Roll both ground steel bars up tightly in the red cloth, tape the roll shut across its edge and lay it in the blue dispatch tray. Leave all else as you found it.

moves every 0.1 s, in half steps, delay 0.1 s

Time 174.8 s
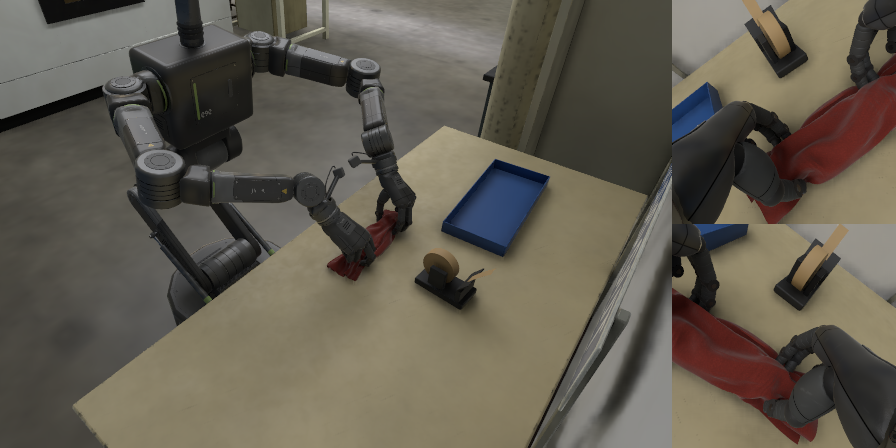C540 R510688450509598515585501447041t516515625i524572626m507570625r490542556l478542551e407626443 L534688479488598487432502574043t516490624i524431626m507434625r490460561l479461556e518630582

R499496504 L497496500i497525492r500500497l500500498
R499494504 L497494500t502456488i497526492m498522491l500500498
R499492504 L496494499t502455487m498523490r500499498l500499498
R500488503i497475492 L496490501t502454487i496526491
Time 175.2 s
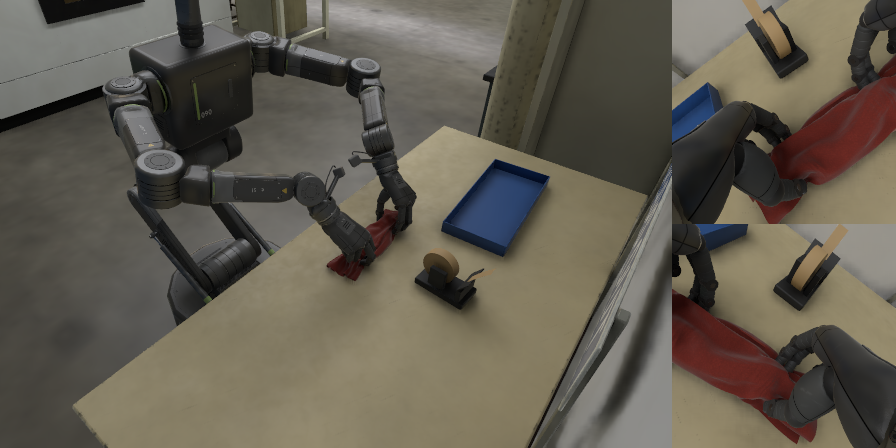C540 R510688450508598515585501447041t516515625i524571626m507570625r490543556l478542551e407626443 L534688479488598487432501573041t517491625i525432626m504437626r491460558l479460553e518630582

R500482503m498478491 L494484500m501521490r499499498l500499499
R500470503t503545485 L496474499i495527491r499499499l500499499
R499460504m499478491 L496460499t502453487i496527491m500522490
R499454504i498481494m500478492 L494454500t501453486i497526491m498522489r500498499l500499499
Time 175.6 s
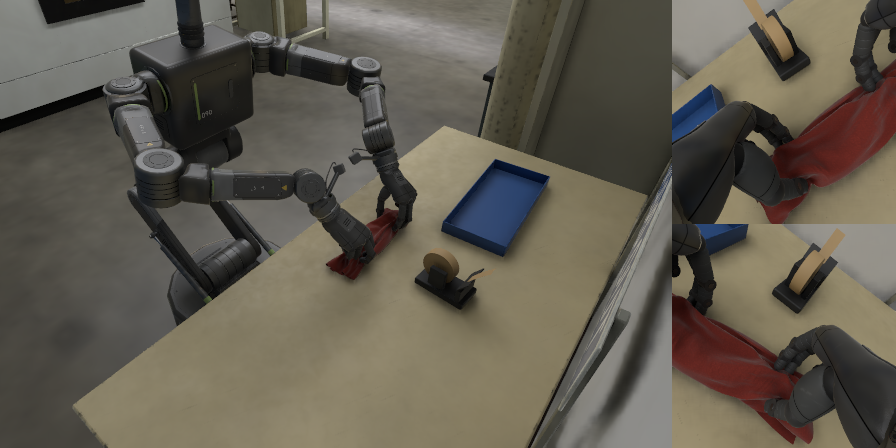C540 R510682450509598515585501447000t516541619i522553621m506554620r490543556l478542551e407624442 L533682478488598486432502574000t517465621i521450621m507451620r490459557l478459552e519628582

R500462500t502517493i499492498m500492498 L499462501t501481493i499511497m498509498
R501454499t503517493i499490498m499493499 L501456499t500488497i500508499m498504501e503474500
R497458500t503519491i498488496m499491497 L499458501t499495499i500505499m499501502r500499499l500500499
R496472501t503522489i498487495m499489496e503482500 L497470503t499491498i499508498m500503501
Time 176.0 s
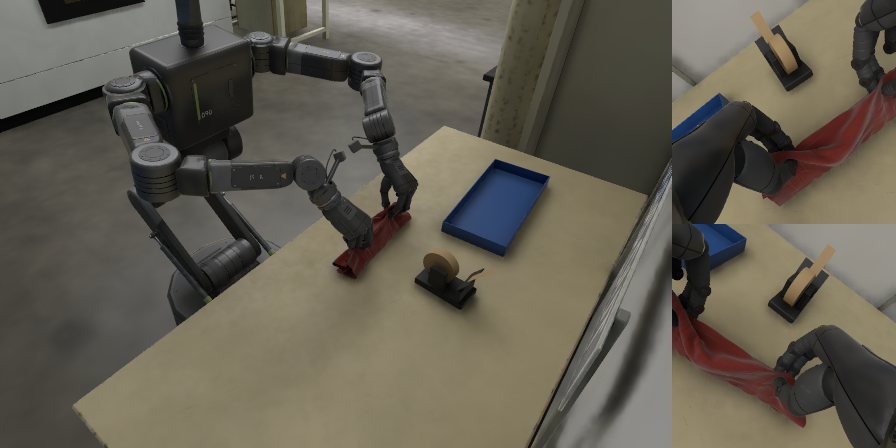C540 R510676450508598516585501448000t516542620i523553623m505551621r490543556l478542551e407621442 L534676478488598487432502574000t517464622i522451624m505455621r490457556l478458551e519624583

R497484500t503523488i497485494m500489495 L497482503t500486496i498511497m500506499
Rt503524488m501489495 Lt501481493i497513496m500508497
Ri498484494 Lt501476490i496516493m499511495l500500501
Rt504524488i501482493 Lt502471487i496518491m499512493
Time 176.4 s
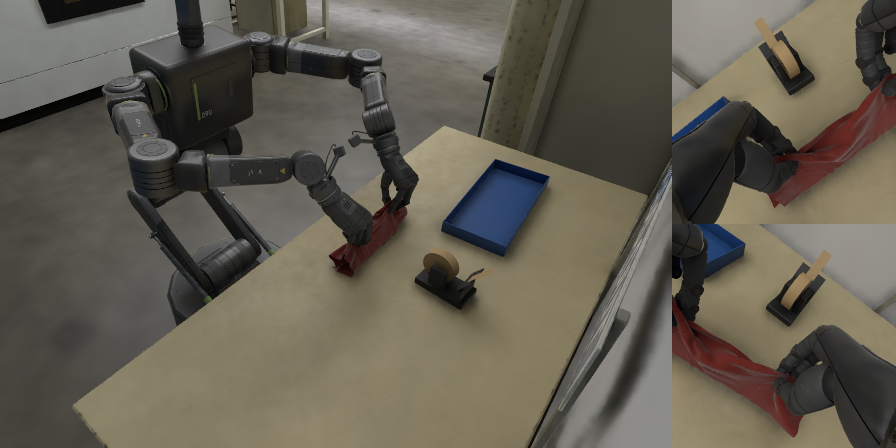C540 R510674450508598516585501448000t515542621i517554624m503548621r490543556l478542551e407619442 L534674478488598487432502574000t516465623i520452625m505458622r490457555l478458550e519623583

Rt504525487m501490495 Lt503468484i496520490m499513492
Rt504526487i501481492m501489495 Lt502467484i494519490l501500500
R496496501t503527486m500488494
Rt502528486i497480491m498487493 Lt502467484i493518491
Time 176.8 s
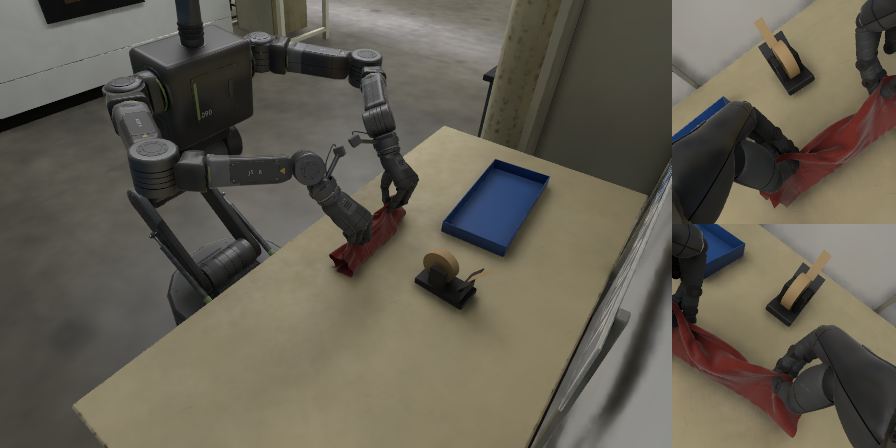C540 R510674450508598516585501448000t519542621i524553625m506546622r490543556l478542551e407619442 L534674478488598487432502574000t519464623i524452625m505463620r490457555l478458551e519623583

R497496500t501528485i494480491m499488493 Lm499507494
Rt501529485i494479491
Rm499490494 Lt501467483i493519490
Ri493479490
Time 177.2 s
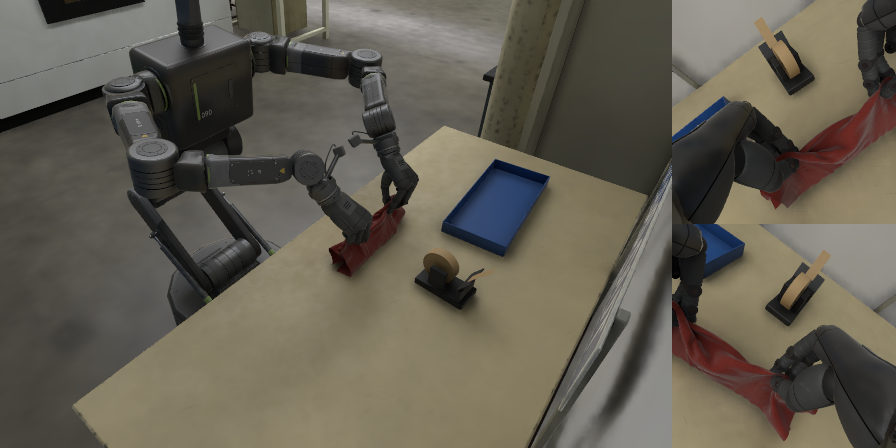C540 R510674450508598516585501447000t520543622i525553626m505539619r490543556l478542551e406619442 L534674478488598487432502574000t519464623i524451625m505462620r490457555l478458551e519623583

Rt501530484i493478490
Rm499495497
Rt501530483
Rt501531483i493476489m499495497
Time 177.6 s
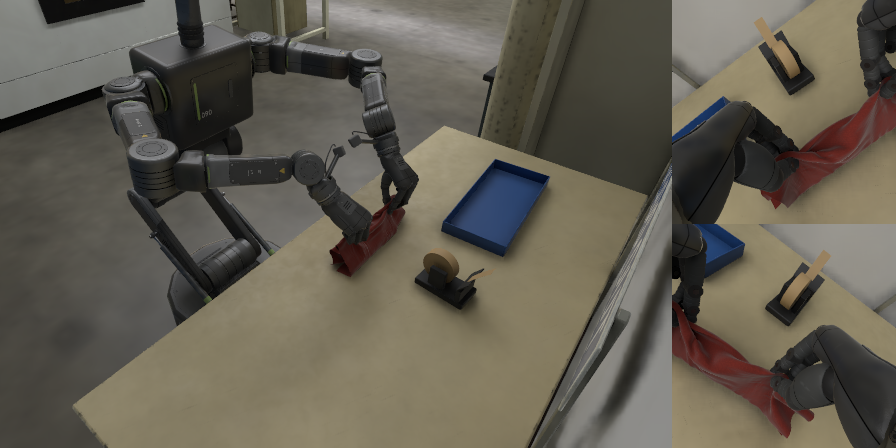C540 R510674450508598516585501448000t519543623i524553627m505537618r490543556l478542551e407619442 L534674478488598487432502574000t519463623i524451625m505462620r490457555l478458551e519623583

hold
hold
Rt501532482i492476489m499494497
hold
